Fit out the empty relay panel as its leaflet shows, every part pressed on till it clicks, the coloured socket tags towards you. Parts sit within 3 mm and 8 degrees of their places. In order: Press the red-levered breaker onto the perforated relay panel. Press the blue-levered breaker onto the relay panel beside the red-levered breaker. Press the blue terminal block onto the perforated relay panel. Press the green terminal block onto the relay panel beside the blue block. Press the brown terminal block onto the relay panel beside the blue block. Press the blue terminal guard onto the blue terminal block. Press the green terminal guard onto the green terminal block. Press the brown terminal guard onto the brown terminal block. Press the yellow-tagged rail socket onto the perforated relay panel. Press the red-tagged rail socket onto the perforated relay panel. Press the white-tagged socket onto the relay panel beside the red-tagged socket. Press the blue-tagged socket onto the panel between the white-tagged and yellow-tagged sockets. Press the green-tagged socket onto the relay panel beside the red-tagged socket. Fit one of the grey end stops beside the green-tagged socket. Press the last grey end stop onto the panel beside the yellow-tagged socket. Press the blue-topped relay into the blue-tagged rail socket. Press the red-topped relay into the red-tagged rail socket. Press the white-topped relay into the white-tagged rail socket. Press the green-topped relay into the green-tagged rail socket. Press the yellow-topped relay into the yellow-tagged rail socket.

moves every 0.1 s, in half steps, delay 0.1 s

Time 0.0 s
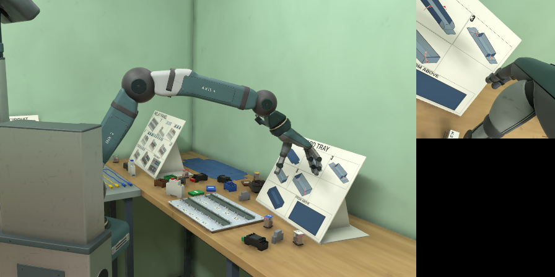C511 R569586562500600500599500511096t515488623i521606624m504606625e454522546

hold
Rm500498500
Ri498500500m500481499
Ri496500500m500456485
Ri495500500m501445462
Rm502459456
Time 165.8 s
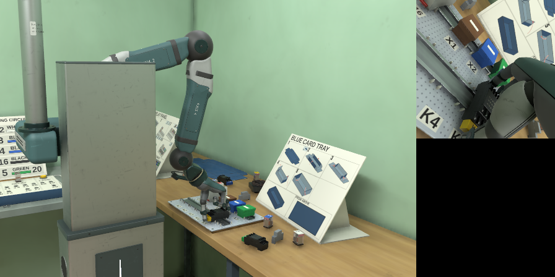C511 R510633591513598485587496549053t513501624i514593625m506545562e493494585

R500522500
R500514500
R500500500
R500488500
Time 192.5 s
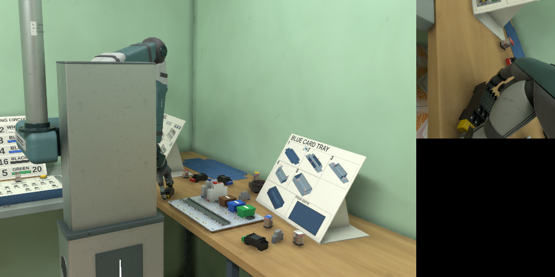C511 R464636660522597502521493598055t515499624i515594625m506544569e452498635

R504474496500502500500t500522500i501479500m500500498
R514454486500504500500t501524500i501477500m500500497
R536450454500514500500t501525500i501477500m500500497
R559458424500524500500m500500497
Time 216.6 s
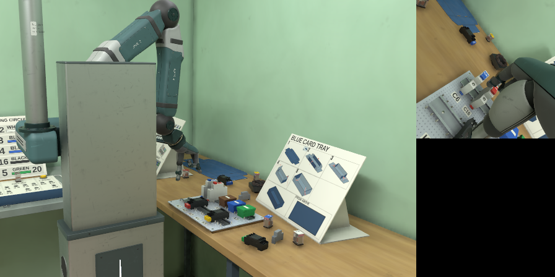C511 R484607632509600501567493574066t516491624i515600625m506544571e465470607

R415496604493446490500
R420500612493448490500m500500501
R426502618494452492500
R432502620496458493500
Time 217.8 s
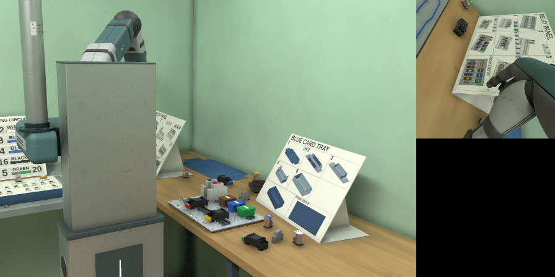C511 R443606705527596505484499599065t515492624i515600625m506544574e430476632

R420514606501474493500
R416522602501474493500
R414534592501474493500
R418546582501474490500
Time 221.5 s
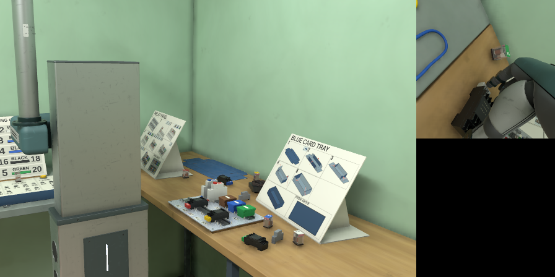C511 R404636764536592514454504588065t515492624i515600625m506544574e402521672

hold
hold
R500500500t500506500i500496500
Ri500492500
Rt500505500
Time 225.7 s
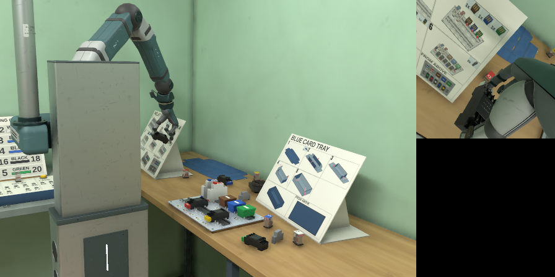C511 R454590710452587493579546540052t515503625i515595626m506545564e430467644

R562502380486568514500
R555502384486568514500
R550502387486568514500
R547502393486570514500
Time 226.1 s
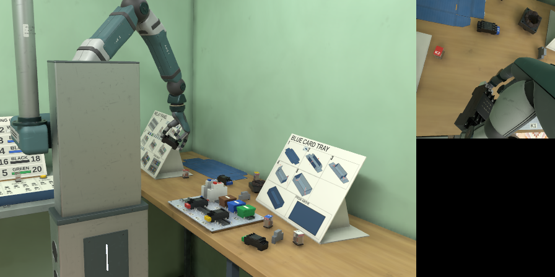C511 R466590685444582513582557492052t515503625i515595626m506545564e438462633

R544502396486570514500
R542502401485568513500
R539500407486568512500
R536500413486568512500
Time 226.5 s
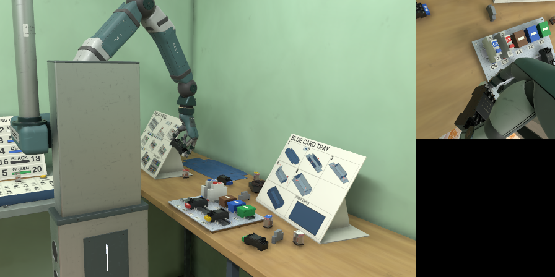C511 R476590664449579534560561448052t515503625i515595626m506545564e444459624

R535502414483570512500
R535502420482570513500
R537502424482568513500
R537504427480568512500
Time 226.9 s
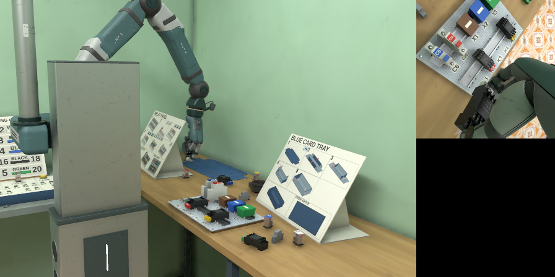C511 R485590645463580548520557420052t515503625i515595626m506545564e450459615

R534510427478568512500t500523499m500500499
R531520430478566512500
R527530434476566513500
R521546440473566513500
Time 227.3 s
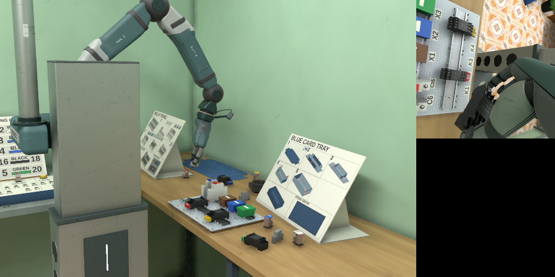C511 R494592628481585549473544414052t515503625i515595626m506545563e458463608

R517560444471562513500
R513580454469558515500
R511596466468554513500
R507596479472542509500
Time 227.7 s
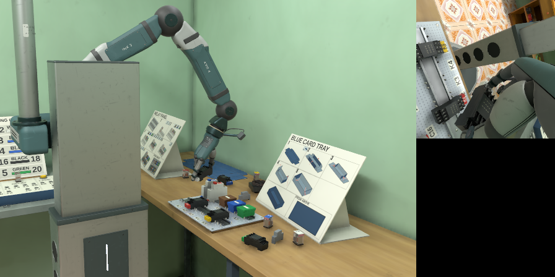C511 R498605615492593536431521431052t515503625i515595626m507545563e471477605

R503586491478530506500
R500570497485520505500
R500550500492510503500
R500526500496504502500
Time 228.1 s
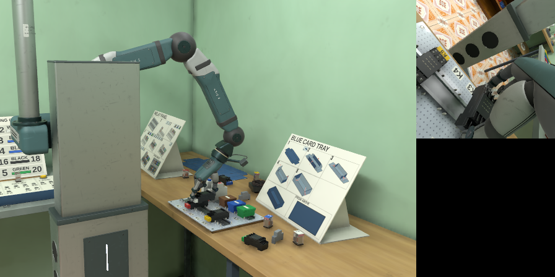C511 R499625611493597521415505448052t515503625i515595626m507545563e480496606

R499508501499502499500
hold
hold
R500504500t501527498i502472501
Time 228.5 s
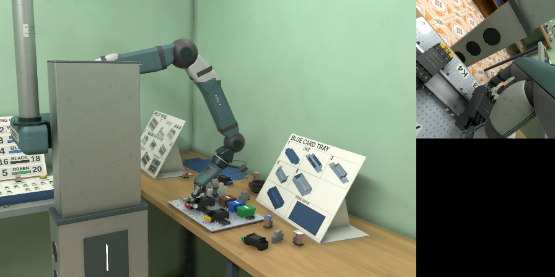C511 R499628611493598519414504450052t515503625i515595626m507545563e481500607

R500510500t502539494i503460497
R500512500t502541494i503459497
R500512500t502541493i502458496
R500512500
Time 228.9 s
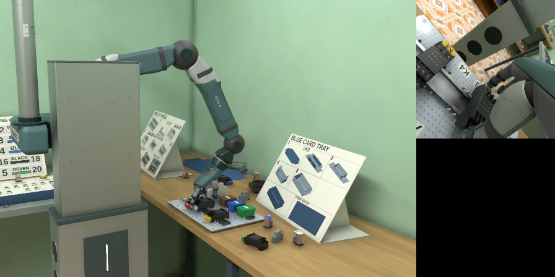C511 R499630611493598520414504449051t515504625i516595626m507545563e481501607

R500510500
R500512500
R499516501
R499518501
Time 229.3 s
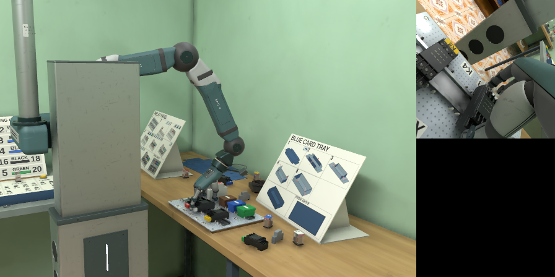C511 R499632611493598520414504449051t514504625i514595626m507545563e481503607

R500520500
R500520500
R499520501
hold
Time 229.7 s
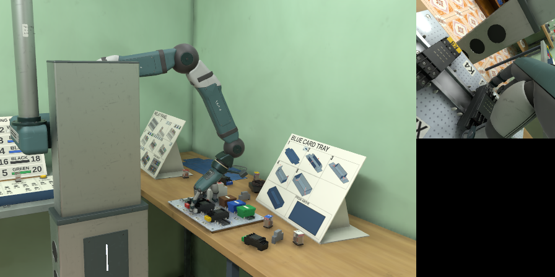C511 R499633611493598520414504450051t513504624i514595626m507545563e482504607

hold
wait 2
R497506503
R497494503
R499496501
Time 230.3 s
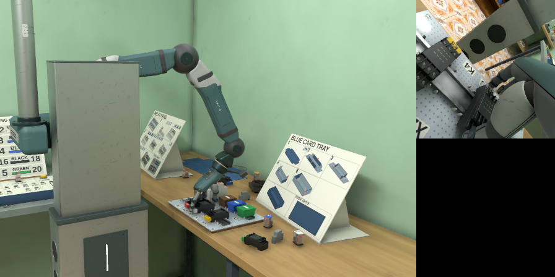C511 R499633611493598520414504450051t513504624i514595626m507545563e482504607

R499496501
hold
hold
R500500500t501532497i501469499
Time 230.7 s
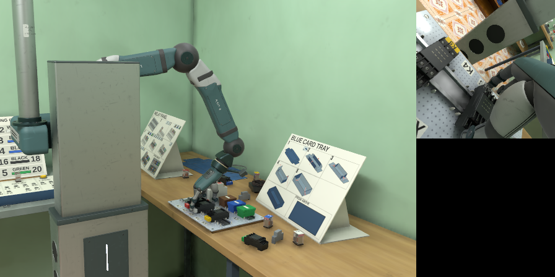C511 R499632611493598519414504449051t515504624i515595626m507545563e481503607

R500496500t500511500i500489501
R500470500t500499500i500501500
R500444500t500497500i500503500
R501440499t500495500i500505500
R500462497t500489499i500506499m500499505
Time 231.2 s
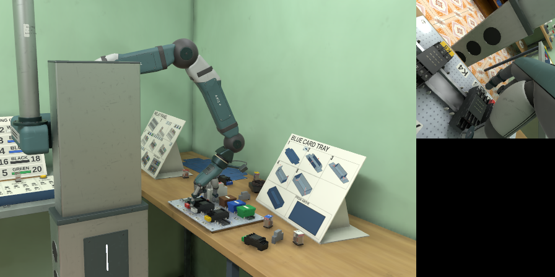C511 R499626611493598519414504449052t515503624i515596626m507545563e480498607

R500482500t500492500i500501500m500499506
Rm500500507
Ri500499500m500500506
Rm500500505
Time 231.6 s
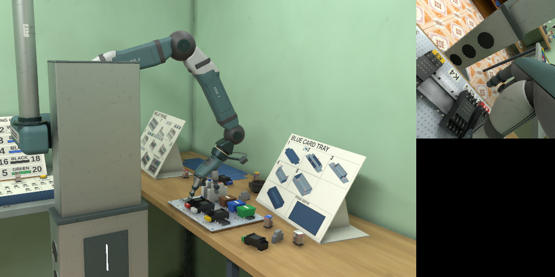C511 R499621611493598519414504449065t515492624i515600625m507544569e479494606

R500498500503498500500t501506500i500496500m500500504
R503478500510488496500t501511500i500488500
R506458503520478491500t500511500i500488500
R513448515528464485500t500510500i500490500
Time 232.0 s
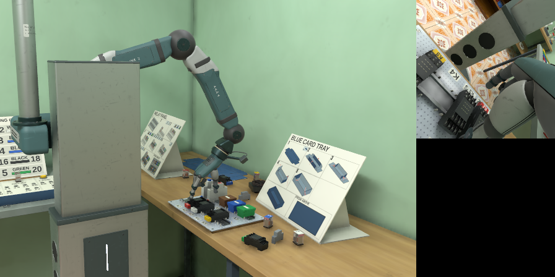C511 R500619611493597522416507446056t515498625i515594626m506544574e478491606

R522450526532452484500t500510500i500489500
R532460539532444481500t500510500i500489500
R539472551531442480500t500509500i500491500
R542484560526440481500t500508500
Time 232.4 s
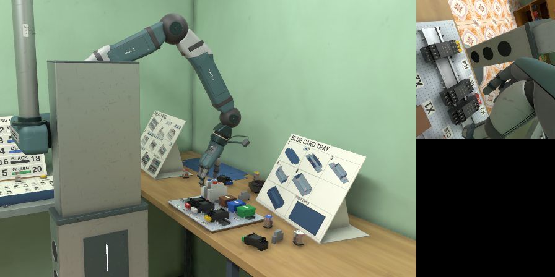C511 R504609617494591542440530426036t515511625i515579626m506544574e472479605

R544490567524438481500t500507499i500490498m500500499
R543496574522438480500t500501500i500499500m500499500
R540500577519438480500t500506499i500493499m500500499
R536502578518436481500t500501500i500504501m500500501
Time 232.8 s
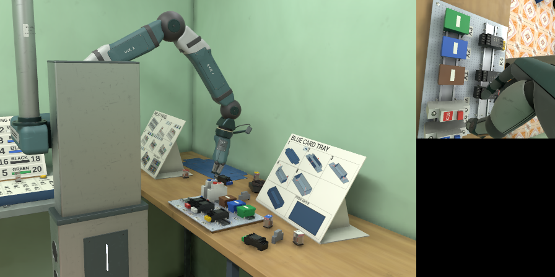C511 R513606633484583553484551416023t515519624i515571625m507544574e470478611

R531502580517436480500t500501500i500503500
R524500582515436478500t500498500
R517498583514436477500
R512500586512436479500
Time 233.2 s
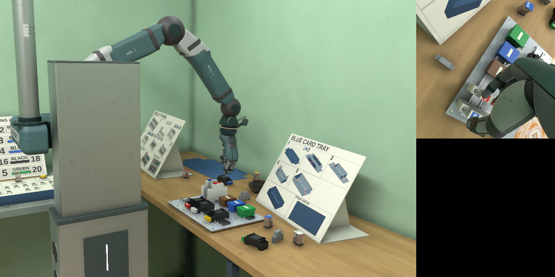C511 R519606651469580552532560427023t515520624i515574625m507544575e469481618

R506500586509438479500
R501500586509438476500
R495500584508436474500
R492502584505436474500
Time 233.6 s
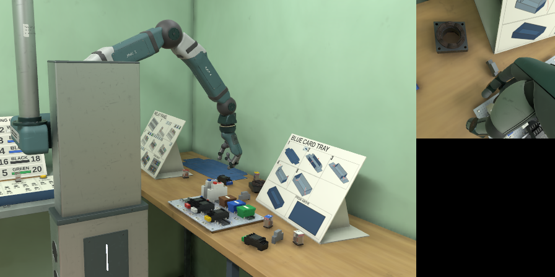C511 R520606669459582540570556457025t515519624i515574625m507544575e466484625

R491504585505438474500
R492510586505438472500
R495516584504438470500
R499524579501442470500
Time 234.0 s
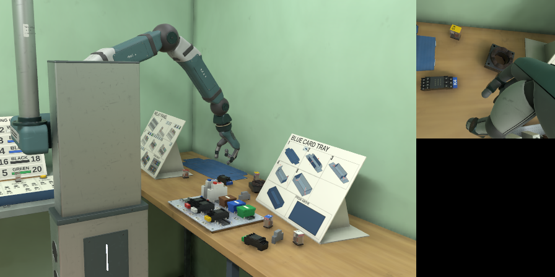C511 R519607686461589523591541499025t515519624i515574625m507544575e463487633

R505530576501446470500
R511536566501454470500
R517538555499462475500
R518534542500470480500
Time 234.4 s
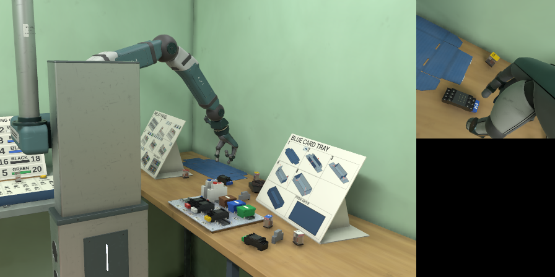C511 R521613702474596510591521537025t515519624i515574625m507544575e462497640

R516530529501480484500
R510518515501490490500
hold
hold
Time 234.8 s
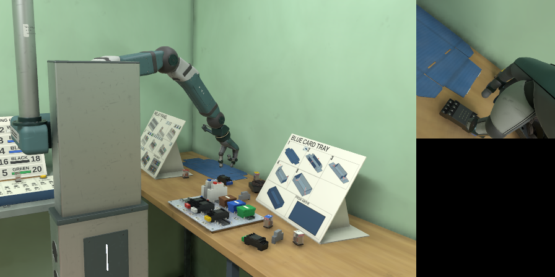C511 R525619708484599505585511552025t515519624i515574625m507544575e462506643

hold
R494524503500500500500
R487548505
R489558503
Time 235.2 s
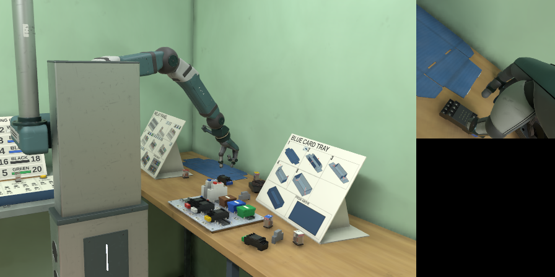C511 R524621709484599506585510552025t515519624i515574625m507544575e462507643

R494552500500500500500
R499540501
R499530501
R500516500
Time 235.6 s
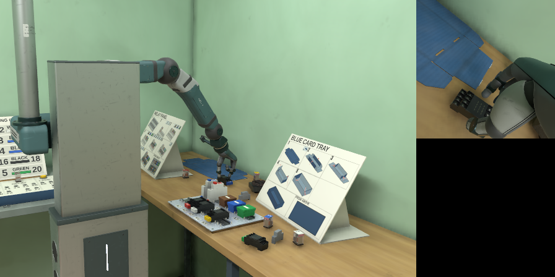C511 R523632709484599506585511552025t515519624i515574625m507544575e463516645

hold
R500500500
hold
Rt500505500i500495500
Ri500491500
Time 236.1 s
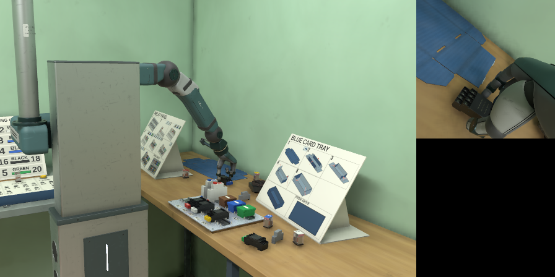C511 R523635709484599506585511552025t515519624i515574625m507544575e463518645

Rt500505500i500496500
Rt500504500i500495500
Rt500503500
Rt500503500
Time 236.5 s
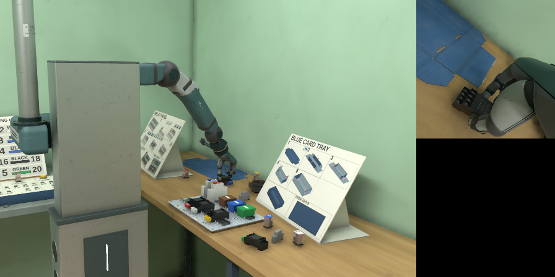C511 R523635709484599506585511552015t515525624i515567625m507544575e463518645

Rt500501500m500500499
Rt500504499i500495499m500500497
hold
Rt500506499i501494499m500500497
Rm500500497
Rm500500497
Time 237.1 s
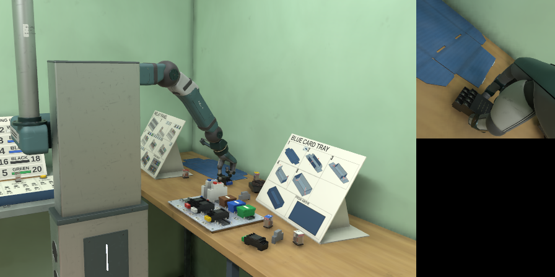C511 R523635709484599506585511552014t515526624i515566625m507544572e463518645

Rm500500497
Rt500507498i500493498m500500497
R500498500t501514497i502486496
R499494499t502521494i503479493m500500497
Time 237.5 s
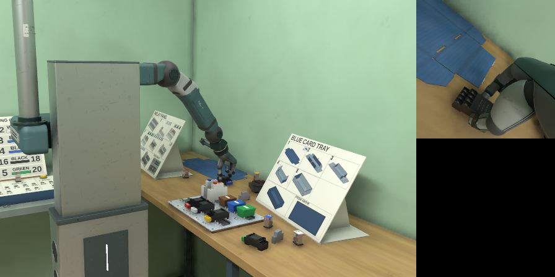C511 R523634709484599506585511552014t515526624i515566626m507544568e463518645

R490476493t502521494
R476462482t502521493i503478492m500500497
R444466460500498500500m500501498
R412480438500496500500
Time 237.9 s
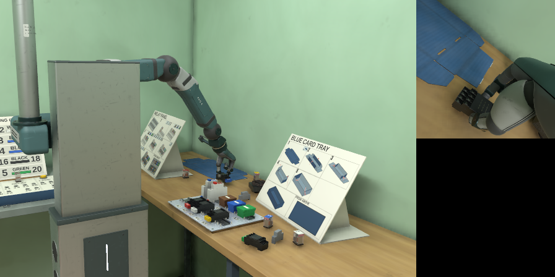C511 R521630707484599506585510552012t515527624i515565625m507544565e462511644

R397492426
R394500420499496501500
R396502417
R401504422499498501500
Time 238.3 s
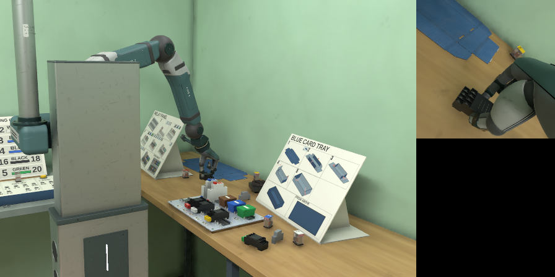C511 R500627692485599506583510554012t515528624i515565625m507545563e458494643

R415510433499498501500
R431518445499498501500
R457530467
R481538485
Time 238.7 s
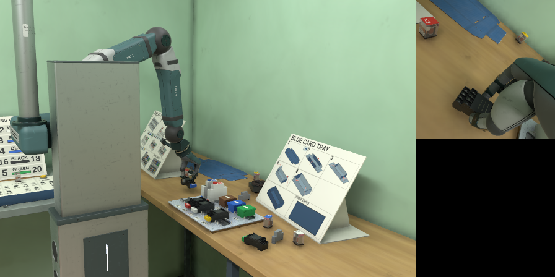C511 R482629677485599506582510556012t515528624i515565625m507545563e456489642

R494526497
hold
hold
hold
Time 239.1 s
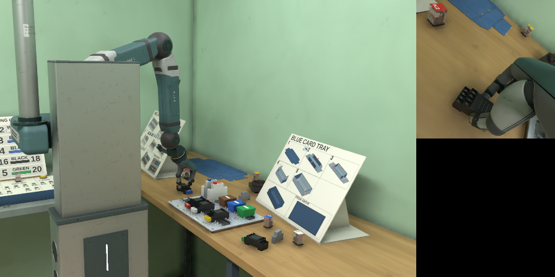C511 R479634675484599505582510556012t515528624i515565625m507545563e457493644

R500500497507512504500t501519495i503481494m500500499
R501502496514526508500t501515496i503484495
R503502494520538511500t500512497i502487496
R501502493527544512500t500510498i502489497
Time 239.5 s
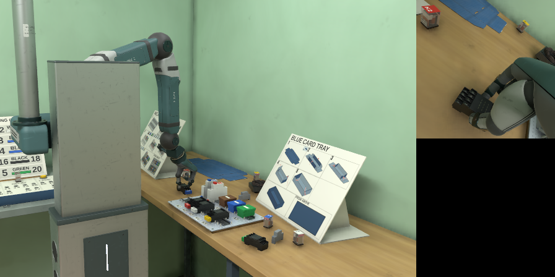C511 R479634675482598512587510548013t515527624i515565625m507545563e457494643

R498504493530542512500t500509498i501490497
R498504493530538509500t501508498i501492498
R498504493527532506500i501493498
R498504493521522504500t501507499m500500501
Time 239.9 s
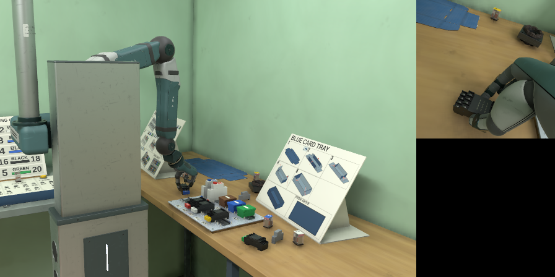C511 R479635675482591538597510522014t514526624i515565625m507545563e459497643

R500504497513512501500i501494499
Rm500500502
hold
Rt502506499
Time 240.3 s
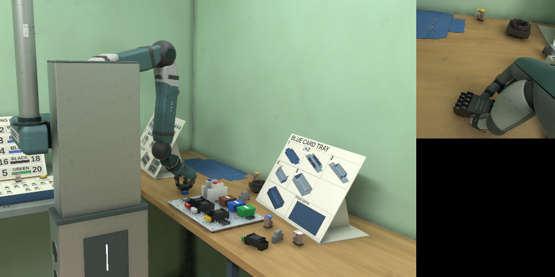C511 R479635674485586549599510512014t514526624i515565625m507545564e460500644

Rm500500501
hold
Rt501505499i501496499
Rt500502500i500499500
R500496500t500499500i500501500m500500499
